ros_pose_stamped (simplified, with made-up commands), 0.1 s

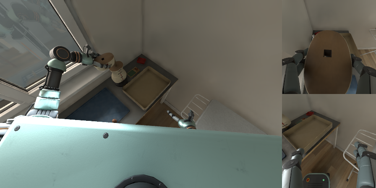R 301 -240 273, 77 3 -63, 3 -100 -1, 126, tips 0 -75 146, 12 74 147, -12 74 147. L 583 299 408, 51 -55 -66, -71 -70 2, 98, tips 0 60 146, 12 -54 147, -12 -55 147. Base. Head 4 64. Camera 113 6 897, 44 3 -90, 7 -100 0
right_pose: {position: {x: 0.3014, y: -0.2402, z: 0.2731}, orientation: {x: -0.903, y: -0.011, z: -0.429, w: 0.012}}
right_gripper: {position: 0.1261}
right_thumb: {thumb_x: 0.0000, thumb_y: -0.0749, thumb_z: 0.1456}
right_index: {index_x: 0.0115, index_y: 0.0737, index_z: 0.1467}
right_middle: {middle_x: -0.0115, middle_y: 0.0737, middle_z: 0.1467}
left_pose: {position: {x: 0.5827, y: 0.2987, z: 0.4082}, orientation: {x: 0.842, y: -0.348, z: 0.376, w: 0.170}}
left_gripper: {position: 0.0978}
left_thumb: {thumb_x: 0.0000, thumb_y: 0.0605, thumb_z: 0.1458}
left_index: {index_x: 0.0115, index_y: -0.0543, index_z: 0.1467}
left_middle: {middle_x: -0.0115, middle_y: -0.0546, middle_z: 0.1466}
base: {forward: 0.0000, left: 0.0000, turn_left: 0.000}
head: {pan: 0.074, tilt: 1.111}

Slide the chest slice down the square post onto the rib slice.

right_pose: {position: {x: 0.3017, y: -0.2403, z: 0.2729}, orientation: {x: -0.903, y: -0.011, z: -0.428, w: 0.012}}
right_index: {index_x: 0.0115, index_y: 0.0736, index_z: 0.1468}
right_middle: {middle_x: -0.0115, middle_y: 0.0736, middle_z: 0.1468}
left_pose: {position: {x: 0.6316, y: 0.2912, z: 0.4332}, orientation: {x: 0.847, y: -0.333, z: 0.380, w: 0.163}}
left_gripper: {position: 0.0832}
left_thumb: {thumb_x: 0.0000, thumb_y: 0.0229, thumb_z: 0.1438}
left_index: {index_x: 0.0115, index_y: -0.0250, index_z: 0.1448}
left_middle: {middle_x: -0.0115, middle_y: -0.0262, middle_z: 0.1455}
base: {forward: 0.0000, left: -0.0001, turn_left: 0.000}
